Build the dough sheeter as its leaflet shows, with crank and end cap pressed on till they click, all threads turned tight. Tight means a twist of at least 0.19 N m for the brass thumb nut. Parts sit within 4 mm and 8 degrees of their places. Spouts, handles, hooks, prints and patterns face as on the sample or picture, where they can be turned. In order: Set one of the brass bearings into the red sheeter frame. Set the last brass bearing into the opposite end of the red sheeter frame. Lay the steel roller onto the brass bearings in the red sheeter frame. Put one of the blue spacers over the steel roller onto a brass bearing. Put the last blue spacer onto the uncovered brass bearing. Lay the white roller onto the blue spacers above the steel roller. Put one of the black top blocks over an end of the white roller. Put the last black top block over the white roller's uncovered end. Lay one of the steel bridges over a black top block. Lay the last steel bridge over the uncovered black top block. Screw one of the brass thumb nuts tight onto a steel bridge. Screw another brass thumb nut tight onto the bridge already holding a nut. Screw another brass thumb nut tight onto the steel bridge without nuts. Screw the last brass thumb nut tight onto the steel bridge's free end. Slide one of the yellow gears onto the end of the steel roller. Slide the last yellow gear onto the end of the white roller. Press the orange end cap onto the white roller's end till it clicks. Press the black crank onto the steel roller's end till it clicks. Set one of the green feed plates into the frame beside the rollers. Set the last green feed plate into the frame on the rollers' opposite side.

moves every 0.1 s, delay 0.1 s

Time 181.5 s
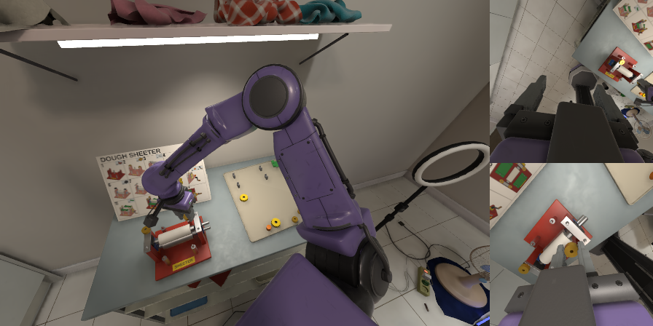C542 R444633322505600506593498464026e507527314 L360564271500600500574500568094e411518205 E458542

R444500463499544505500e457510465
R451500467498538504500e464513471
R457499472498533504500e471513476
R466500478498527503500
R473502484498521502500
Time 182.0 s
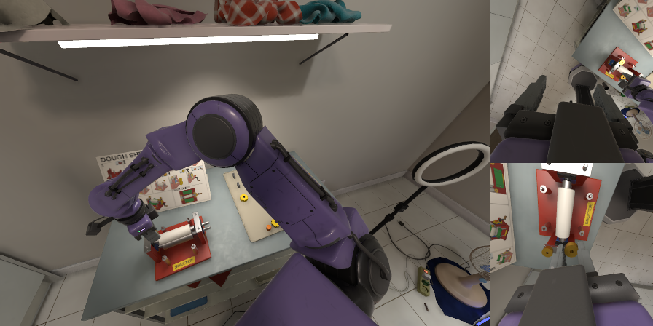C542 R423634308502600502559500419026e492532301 L360564271500600500574500568094e411518205 E458542

R482510489498515502500
R488517493499509501500
R494519497
R497515499500502501500
hold
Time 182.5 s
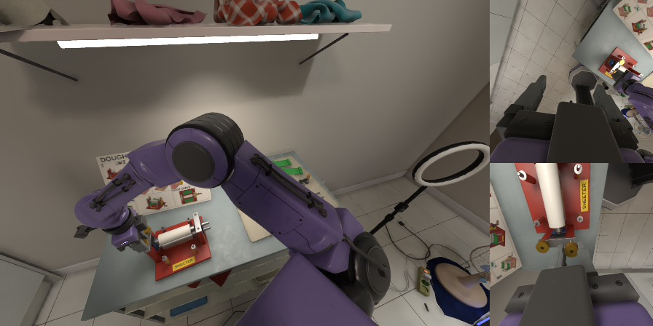C542 R417640305501600500547500412026e486538298 L360564271500600500574500568094e411518205 E458542

R500503500
hold
hold
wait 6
R500502500
R500504500
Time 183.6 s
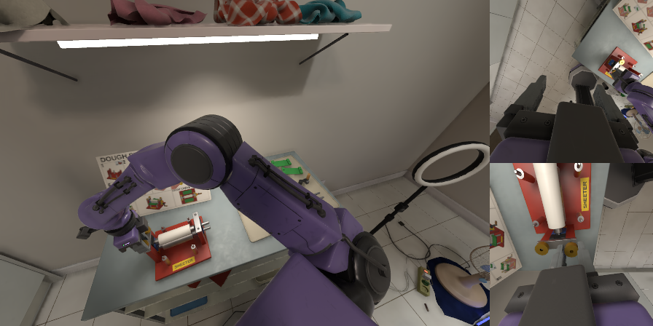C542 R417641305500600500546500411026e486538298 L360564271500600500574500568094e411518205 E458542

R500506500
R500506500
R500506500
R501505500
R501504500
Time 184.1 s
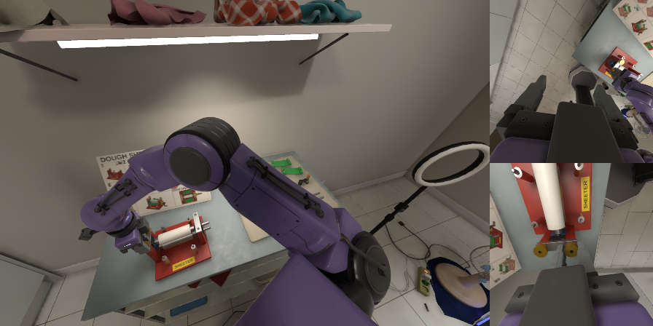C542 R417643305500600500546500411026e485539298 L360564271500600500574500568094e411518205 E458542

R501503500
hold
hold
R501502500500505500500
R501502500500509500510e501501503
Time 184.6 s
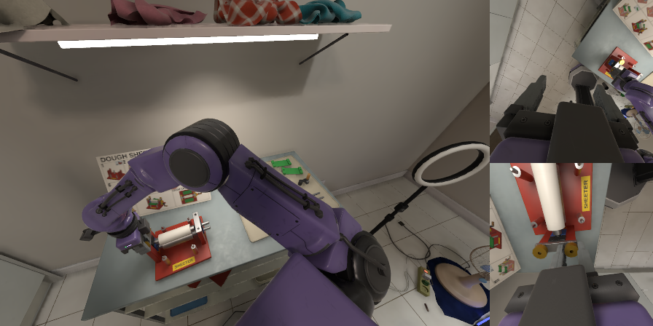C542 R417644305500600500546500411026e485539298 L360564271500600500574500568094e411518205 E458542

R501502500500508500508
hold
R500499500500501500500
R500499500
hold
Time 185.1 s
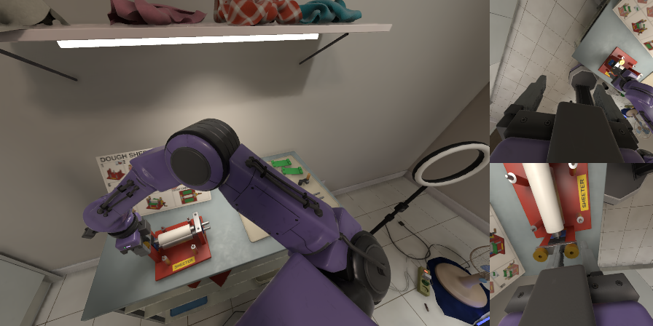C542 R417644305500600500539500408036e485540299 L360564271500600500574500568094e411518205 E458542

hold
hold
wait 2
R500500500500485500500
R500500500500469500500
R500500500500451500500
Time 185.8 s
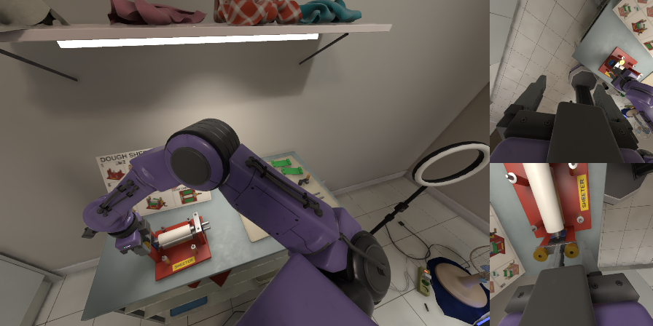C542 R417644305500600500542500409034e485540299 L360564271500600500574500568094e411518205 E458542

R500500500500441500500e507508524
R501500500500435500500
R501500500500432500500
R501500500500432500500e508514525
R500500499500432500500
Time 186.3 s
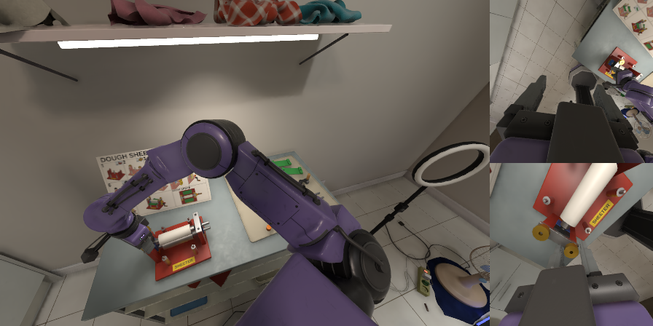C542 R417645305500600500599500483034e488545311 L360565271500600500574500568094e411518205 E458542

R500500500500433500500
R500500500500432500500e507518522
R500500500500432500500
R500500500500432500500
R500500500500433500500e506519516
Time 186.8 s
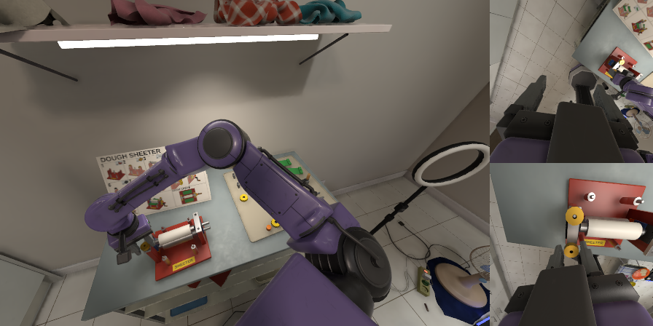C542 R417644305500600500565500576034e491552320 L360565271500600500574500568094e411518205 E458542

R500500500500433500500
R501500500500432500500e506523516
R501500501500432500500
R501501500500432500500e505521512
R500501500500433501500e504520510
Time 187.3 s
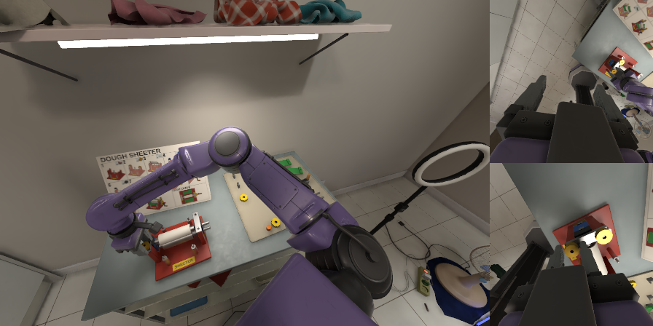C542 R417644305500600499477501597034e493560326 L360564271500600500574500568094e411518205 E458542

R500500500500433501500
R500500500501432500500e504521508
R500500500501432500500
R500500500501432500500e503522506
R500500500500432500500
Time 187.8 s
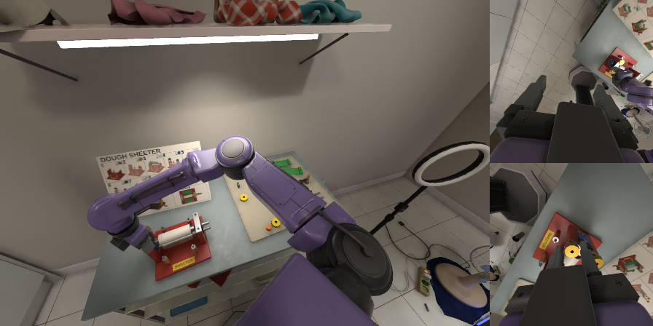C542 R417644305500600500402500521034e495570330 L360564271500600500574500568094e411518205 E458542

R500500500500432500500e502521504
R500500500500432500500
R500500500500434501500
R500500499500440501500e502516502
R500500499500450500500
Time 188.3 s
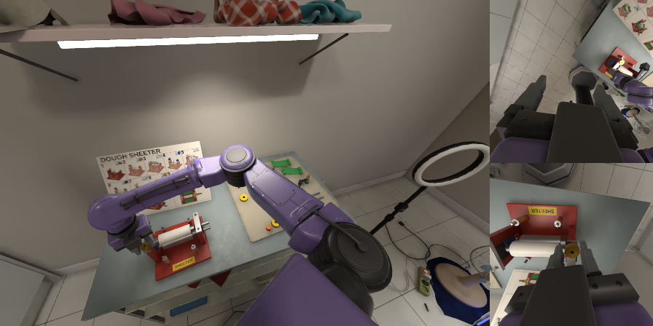C542 R417644305500600500425500434034e496576331 L360564271500600500574500568094e411518205 E458542

R500500499500469500500
R500500500500485500500
hold
R500500500500500500466
hold
